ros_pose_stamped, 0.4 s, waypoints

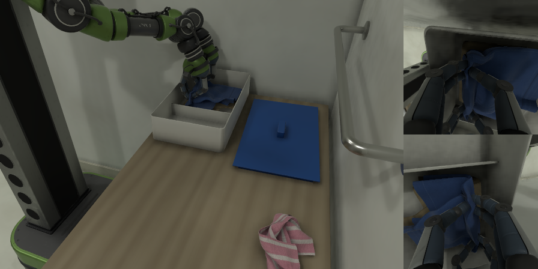R 421 262 62, -20 5 -98, -98 -3 20, 0, tips 0 -10 143, 12 7 146, -12 7 146. L 418 378 62, -19 5 -98, 98 3 -19, 0, tips 0 3 142, 12 -11 146, -12 -12 146. Base. Camera 785 -626 574, -28 76 -58, 94 34 -1
right_pose: {position: {x: 0.4211, y: 0.2617, z: 0.0615}, orientation: {x: 0.713, y: -0.694, z: -0.087, w: 0.053}}
right_gripper: {position: 0.0000}
right_thumb: {thumb_x: 0.0000, thumb_y: -0.0099, thumb_z: 0.1426}
right_index: {index_x: 0.0115, index_y: 0.0071, index_z: 0.1465}
right_middle: {middle_x: -0.0115, middle_y: 0.0067, middle_z: 0.1463}
left_pose: {position: {x: 0.4183, y: 0.3780, z: 0.0622}, orientation: {x: -0.695, y: -0.712, z: 0.050, w: 0.085}}
left_gripper: {position: 0.0000}
left_thumb: {thumb_x: 0.0000, thumb_y: 0.0035, thumb_z: 0.1416}
left_index: {index_x: 0.0115, index_y: -0.0111, index_z: 0.1462}
left_middle: {middle_x: -0.0115, middle_y: -0.0124, middle_z: 0.1464}
base: {forward: 0.0000, left: 0.0000, turn_left: 0.000}

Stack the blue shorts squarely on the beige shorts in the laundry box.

right_pose: {position: {x: 0.4212, y: 0.2619, z: 0.0579}, orientation: {x: 0.711, y: -0.693, z: -0.099, w: 0.061}}
right_thumb: {thumb_x: 0.0000, thumb_y: 0.0192, thumb_z: 0.1250}
right_index: {index_x: 0.0115, index_y: -0.0194, index_z: 0.1311}
right_middle: {middle_x: -0.0115, middle_y: -0.0190, middle_z: 0.1313}
left_pose: {position: {x: 0.4187, y: 0.3784, z: 0.0582}, orientation: {x: -0.695, y: -0.710, z: 0.064, w: 0.097}}
left_thumb: {thumb_x: 0.0000, thumb_y: -0.0220, thumb_z: 0.1246}
left_index: {index_x: 0.0115, index_y: 0.0142, index_z: 0.1328}
left_middle: {middle_x: -0.0115, middle_y: 0.0135, middle_z: 0.1322}
base: {forward: 0.0000, left: -0.0001, turn_left: 0.000}
